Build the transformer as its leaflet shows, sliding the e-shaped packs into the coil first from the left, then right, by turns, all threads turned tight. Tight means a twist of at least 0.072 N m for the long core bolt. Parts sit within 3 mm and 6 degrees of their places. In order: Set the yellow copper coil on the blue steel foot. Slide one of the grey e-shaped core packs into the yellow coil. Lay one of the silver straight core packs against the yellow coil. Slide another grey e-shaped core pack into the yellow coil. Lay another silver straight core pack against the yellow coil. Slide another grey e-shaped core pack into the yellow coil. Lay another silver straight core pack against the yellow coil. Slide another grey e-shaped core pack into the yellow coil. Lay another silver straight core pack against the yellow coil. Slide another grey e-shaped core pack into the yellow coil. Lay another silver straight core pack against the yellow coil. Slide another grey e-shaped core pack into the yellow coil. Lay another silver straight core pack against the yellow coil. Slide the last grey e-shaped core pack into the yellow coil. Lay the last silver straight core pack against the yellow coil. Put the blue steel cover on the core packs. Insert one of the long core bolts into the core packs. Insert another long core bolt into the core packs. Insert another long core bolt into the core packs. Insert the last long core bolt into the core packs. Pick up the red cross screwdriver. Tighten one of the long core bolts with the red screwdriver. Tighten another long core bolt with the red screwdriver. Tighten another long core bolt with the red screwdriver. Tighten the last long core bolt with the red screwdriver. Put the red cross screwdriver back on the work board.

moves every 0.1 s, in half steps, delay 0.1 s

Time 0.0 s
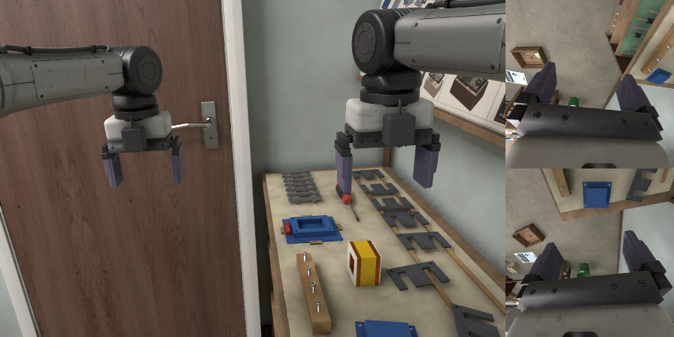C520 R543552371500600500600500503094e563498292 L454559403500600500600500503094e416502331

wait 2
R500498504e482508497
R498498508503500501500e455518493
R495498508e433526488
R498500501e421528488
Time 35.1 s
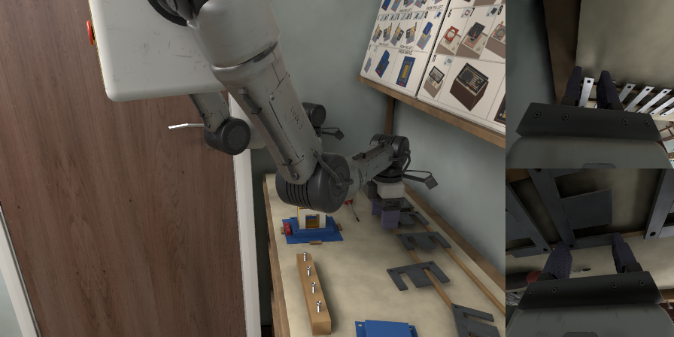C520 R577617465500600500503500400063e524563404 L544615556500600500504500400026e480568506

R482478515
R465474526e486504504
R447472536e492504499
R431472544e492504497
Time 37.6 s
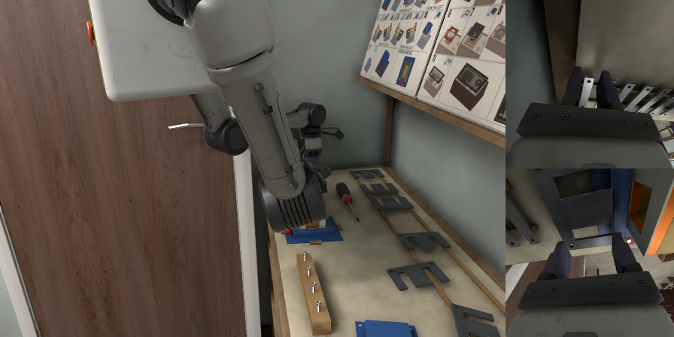C520 R518614480500600500503500400063e515568398 L544615556500600500504500400026e481568505

R501502485
R502502484
R502500484
R501498485
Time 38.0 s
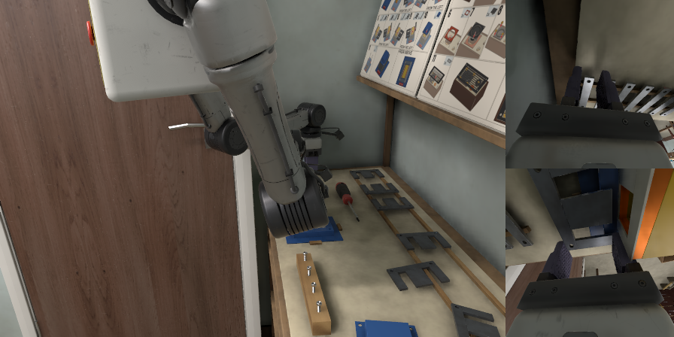C520 R518615476500600500503500400063e515569395 L544615556500600500504500400026e481568505

R502498488
R501500490
hold
hold
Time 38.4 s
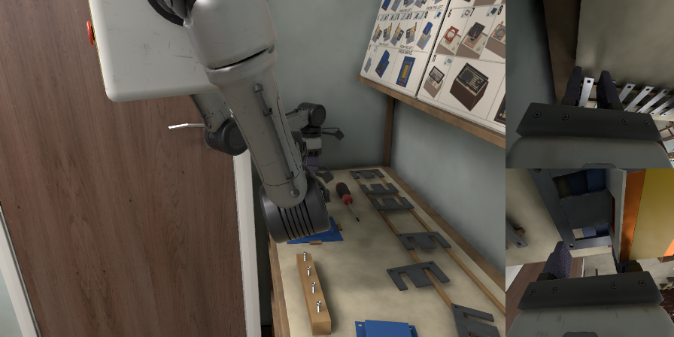C520 R518615474500600500503500400063e515570393 L544615556500600500504500400026e481568505

hold
R499498496
R500498489
R501500479
R501500473
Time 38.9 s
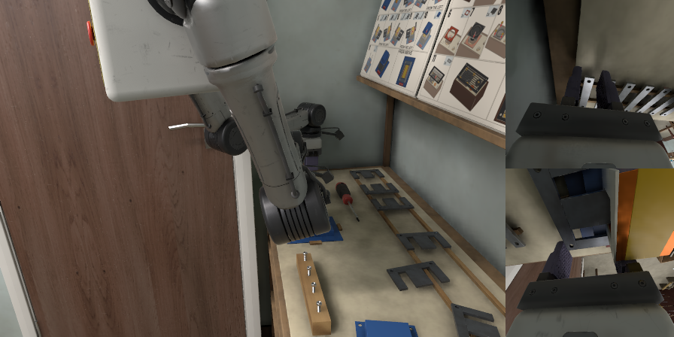C520 R518615473500600500503500400063e515570391 L544615556500600500504500400026e481568505

R503500469
R501500468
R501500473
R501500479
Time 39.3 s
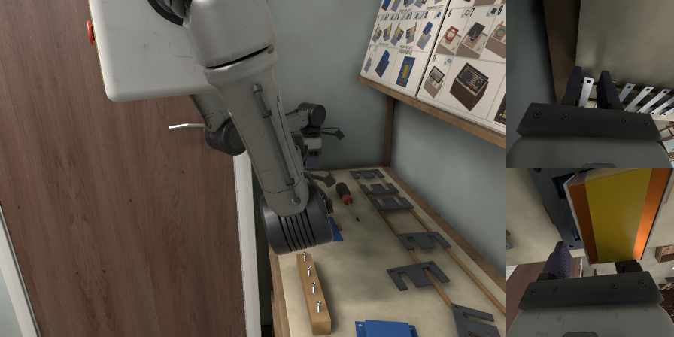C520 R518615467500600500503500400063e515572384 L544615556500600500504500400026e481568505

R501502485
R501502492
hold
hold
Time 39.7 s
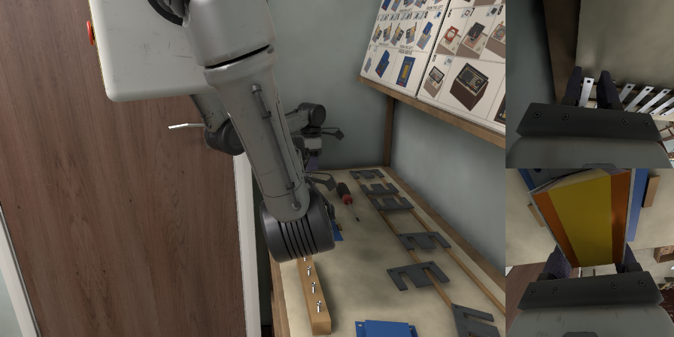C520 R518615464500600500503500400063e515572382 L544615556500600500504500400026e481568505

hold
L500506500
L501512498
L501516498
L500512500
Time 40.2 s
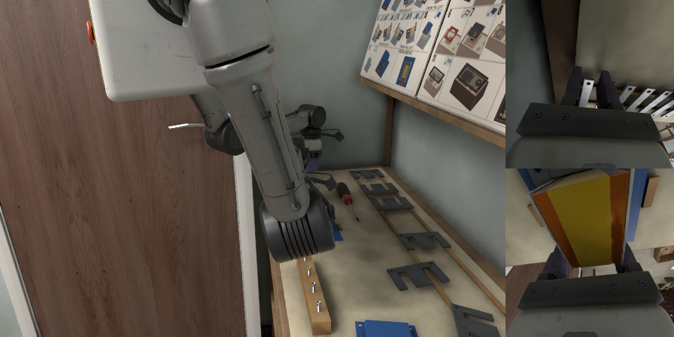C520 R518615464500600500503500400063e515572382 L544617556500600500504500400026e481568505

L500506500
L500502500
R500500500500500500510 L500502500500500500474
R500500500500500500508
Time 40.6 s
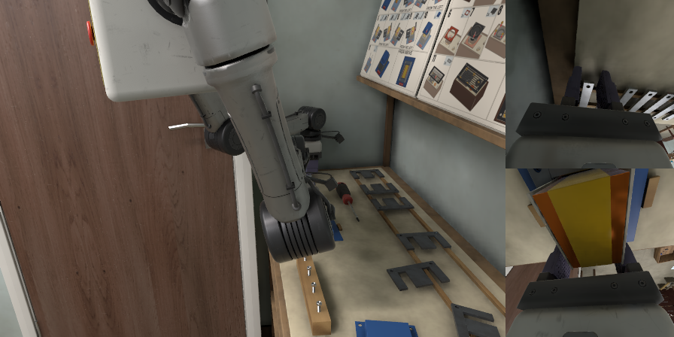C520 R518615464500600500503500400063e515572382 L544618556500600500504500400026e481568505

hold
hold
hold
hold
